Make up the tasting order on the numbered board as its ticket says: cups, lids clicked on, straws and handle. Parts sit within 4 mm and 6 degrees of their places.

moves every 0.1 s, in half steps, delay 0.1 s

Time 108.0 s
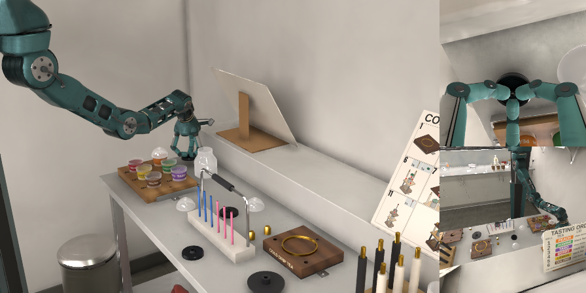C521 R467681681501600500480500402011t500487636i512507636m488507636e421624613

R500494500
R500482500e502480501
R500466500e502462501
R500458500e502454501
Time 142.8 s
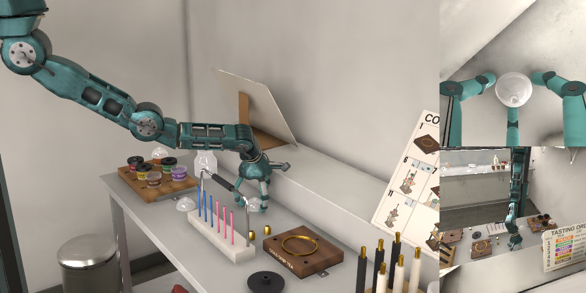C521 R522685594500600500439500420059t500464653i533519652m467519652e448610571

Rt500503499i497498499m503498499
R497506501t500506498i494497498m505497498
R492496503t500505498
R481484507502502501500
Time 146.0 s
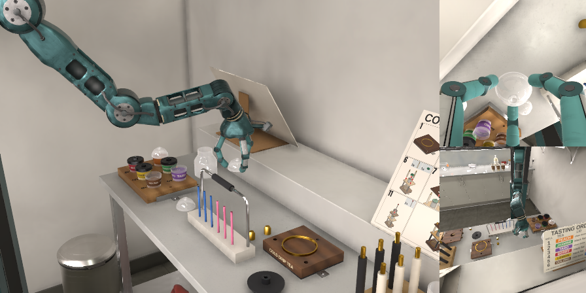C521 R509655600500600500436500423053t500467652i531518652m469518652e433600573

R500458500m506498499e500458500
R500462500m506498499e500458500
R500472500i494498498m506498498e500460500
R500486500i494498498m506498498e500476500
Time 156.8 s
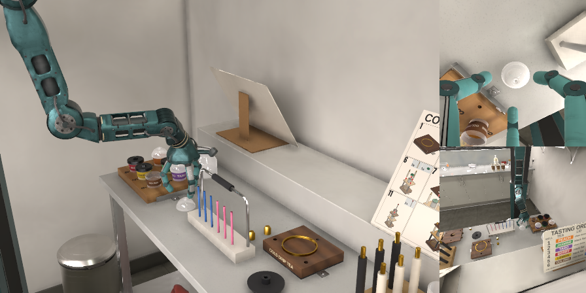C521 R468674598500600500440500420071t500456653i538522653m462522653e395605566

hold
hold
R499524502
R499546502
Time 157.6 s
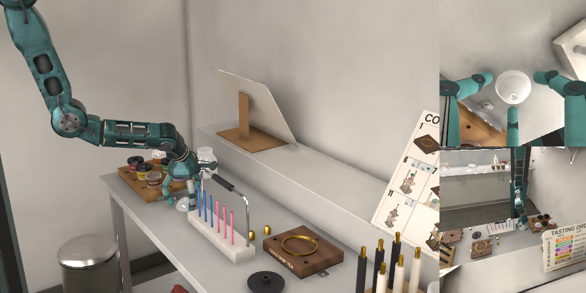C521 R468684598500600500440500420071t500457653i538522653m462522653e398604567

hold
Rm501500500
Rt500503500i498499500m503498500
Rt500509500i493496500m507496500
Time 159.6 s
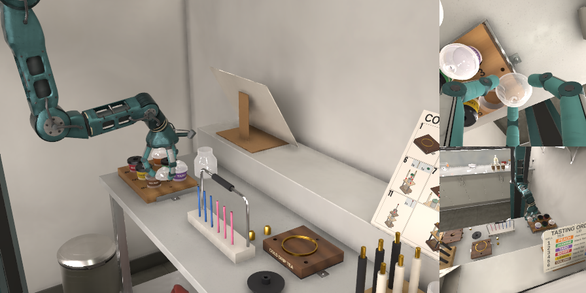C521 R450665615501600500454500411053t500468652i530517652m468519652e385606565

R462500535501492503500
R481502518
R495500506502498501500
hold
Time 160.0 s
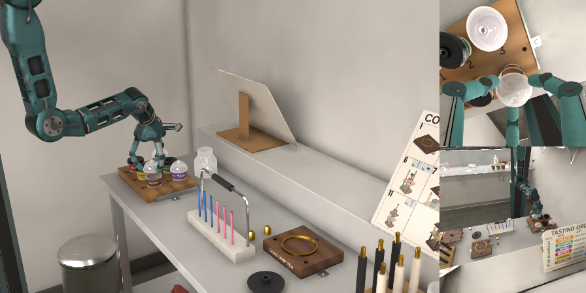C521 R441663623500600500461500408053t500468652i530517652m468519652e383606565

hold
R504516502499500502500
R505528503497500501500
R504528502
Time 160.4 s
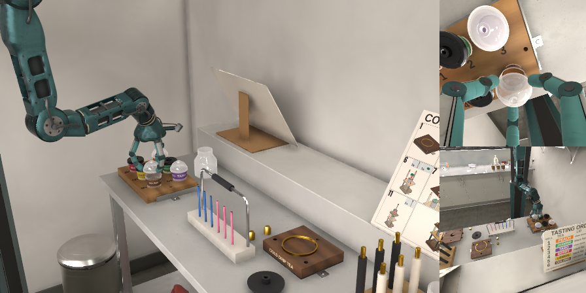C521 R442665623499600500462500408053t500468652i530517652m468519652e384606565

R502522501
hold
hold
hold
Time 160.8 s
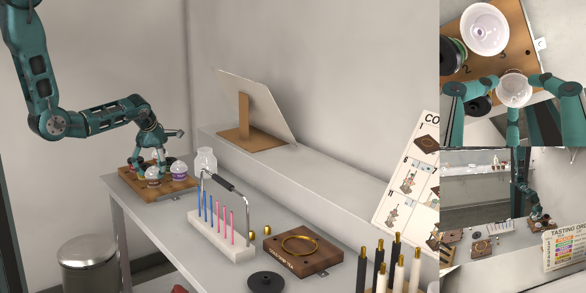C521 R442669623499600499462499408053t500468652i530517652m468519652e385606566

hold
R500502500
hold
Rt500502499i497499499m503498499
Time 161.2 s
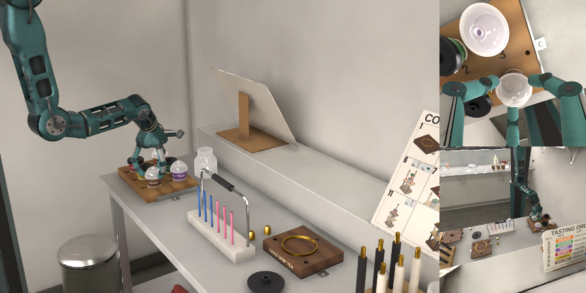C521 R442669623499600499462499408053t500468652i530517652m468519652e385606566

Rt500499500i500500501m501500500
Ri501501500m499501500
Rt500498500i502501500m498501500
Rt500498500m498501500
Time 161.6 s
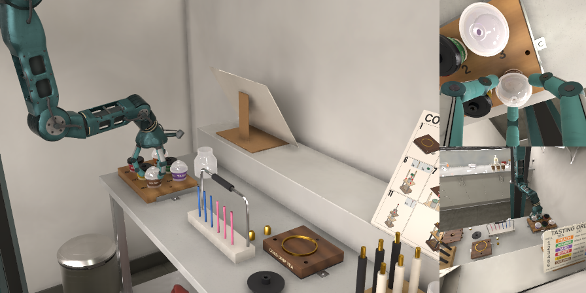C521 R442669623500600499462499408055t500467652i531518653m467519652e385606566

Rt500497500i503501500m498501500
Rt500497500m498501500
Rt500496500
Rm500500501
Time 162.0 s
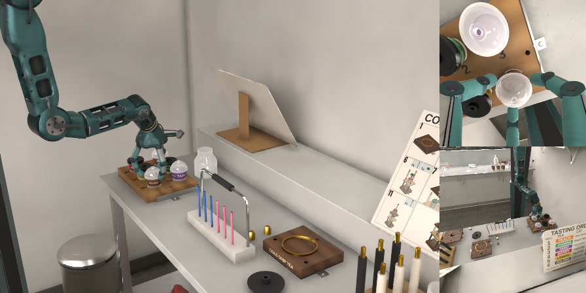C521 R442669623499600499462499408060t500464652i533519653m465520652e385606566

Rm501499500
Rt500499500
R500498500
R500482500
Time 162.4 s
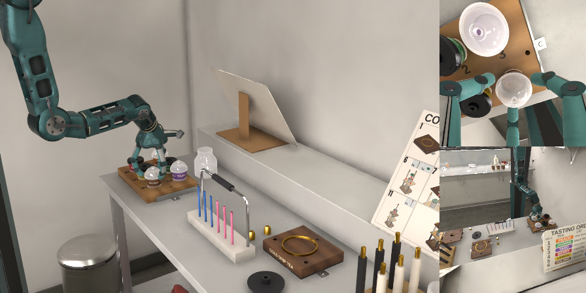C521 R442669623499600499462499408063t500461652i534520653m465520652e385606566

R502456501
R503452499
R501474498
hold
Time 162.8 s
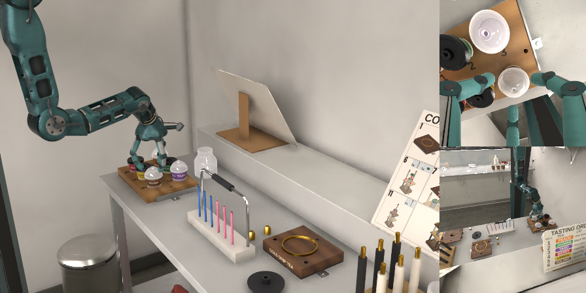C521 R442662623500600499462499408063t500461652i534520653m466520652e385606566

hold
hold
Rt500504500i495497500m504498500
hold
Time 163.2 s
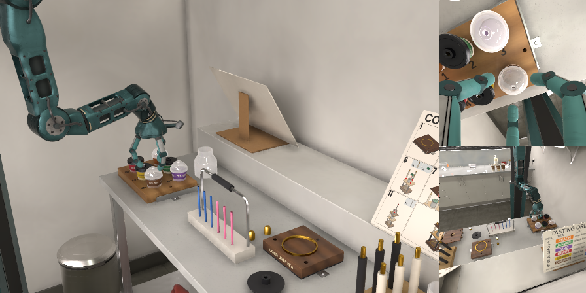C521 R442662623499600499462499408063t500461652i534520653m466520652e385606566

Rt500504500m504498500
Rt500504500i495497500m504498500
Rt500504500i495497500m504498500
Rt500504500m504498500
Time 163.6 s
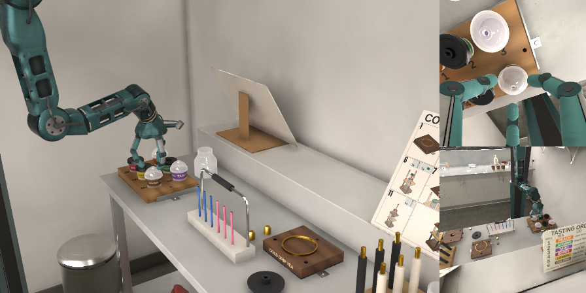C521 R442662623499600499462499408052t500465652i529517653m470517652e385606566

Rt500504500i495497500m504498500
Rt500504500i495497500m504498500
Rt500504500m504498500
Rt500504500i495497500m504498500
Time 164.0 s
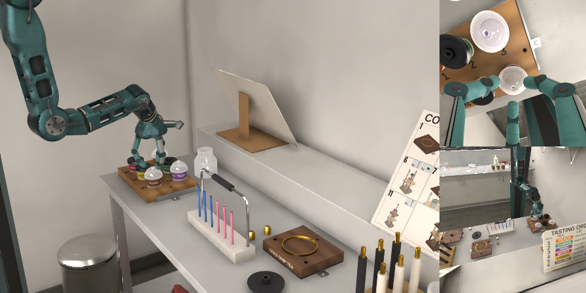C521 R442662623499600499462499408041t500471652i523513653m474515652e385606566

Rt500504500i495497500m504498500
Rt500504500i495497500m504498500
Rt500504500i495497499m504498500
Rt500504500i495497499m504498500
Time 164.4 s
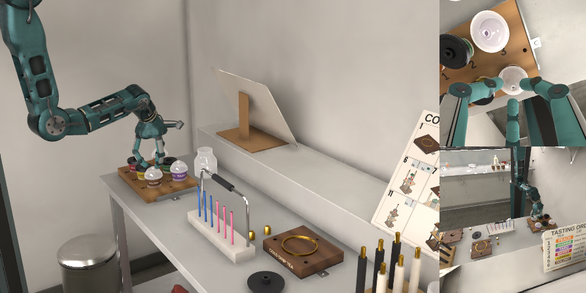C521 R442662623499600499462499408030t500475652i517510653m479512652e385606566

Rt500504500i496497500m504498500
Rt500504500i496498500m504498500
Rt500504500i496498500m504498500
Rt500504500i496498500m504498500
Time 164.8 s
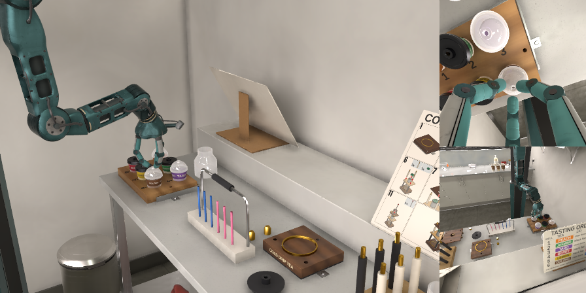C521 R442662623499600499462499408021t500480652i513507652m482510652e385606566

Rt500504500i496498500m504498500
Rt500504500i496498500m504498500
Rt500504500i496498500m504498500
Rt500504500i496498500m504498500
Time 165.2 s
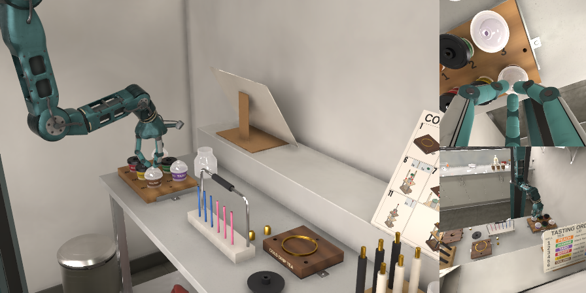C521 R442662623499600499462499408011t500485652i509505652m487508652e385606566

Rt500504500i497498500m504498500
Rt500504500m504497500
Rt500504500m505497500
Rt500505500m505497499
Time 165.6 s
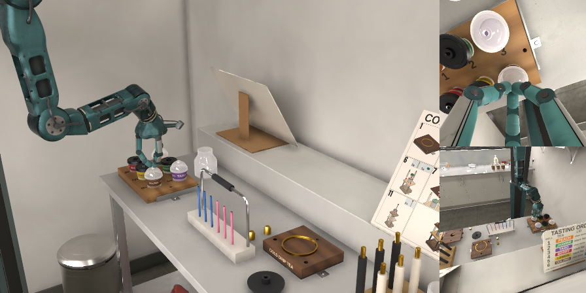C521 R442662623499600499462499408002t500489652i506503653m491505653e385606566

Rt500505500m505497499
Rt500504498i494496497m506497497
Rt500505497i493496496m507496496
Rm507496496
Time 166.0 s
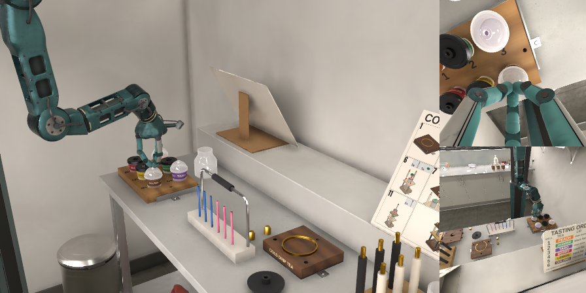C521 R442661623499600499462499408000t500492654i506504654m493504654e385606566

hold
hold
R497502501
R494506499503500499500
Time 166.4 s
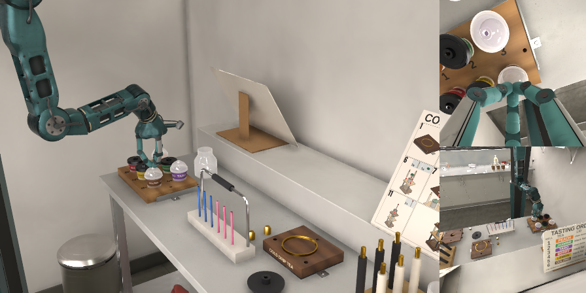C521 R442662623499600499462499408000t500492653i506503653m493504653e385606566

R492512498
R493516497
R495522497t500504498
R494528499i494497497m506497497
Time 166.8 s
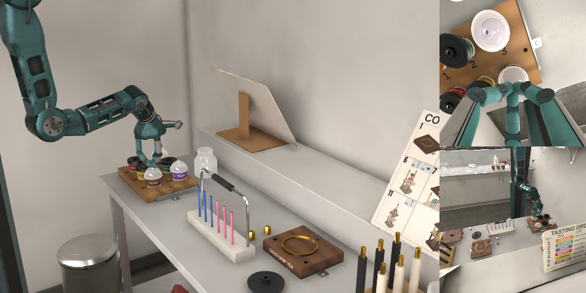C521 R442662623501600501462501408000t500492653i506503653m493504653e384606565

R494528499
Rm505497497
hold
hold
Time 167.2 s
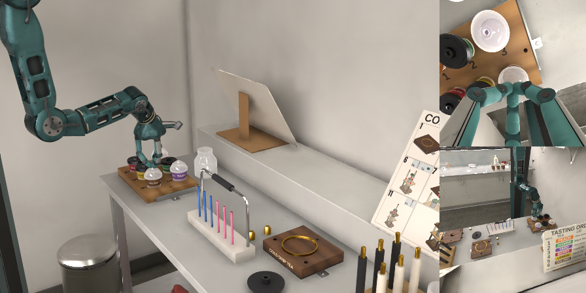C521 R442662623501600501462501408000t500492653i506504652m493504652e384606565

R495506497t500500499i498499499m502499499
R495488497499496502500t500485501i512507502m488507502
R498480499500484496500t500472501i528516501m473516501
R502478496502470492500t500470500i531518500m470518500
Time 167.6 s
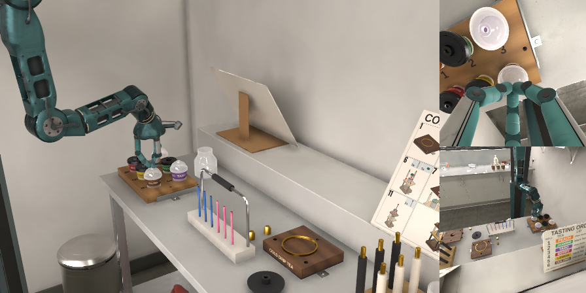C521 R441661623500600500463500407003t500489653i508504653m492505653e383607565

R502484492503458488500t500477499
R503490493506450487500
R503494493509448486500m496502499
R504496495509448486500
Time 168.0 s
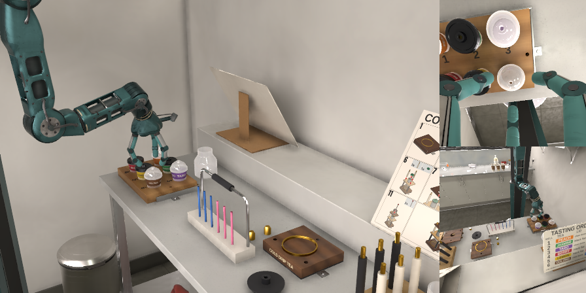C521 R442658622507600503487504401066t500459653i536521653m464521653e382607564

R504498495508448488500
R505498494510448489500t500501500i499500500
R503498493513446491500
R503498493513448491500
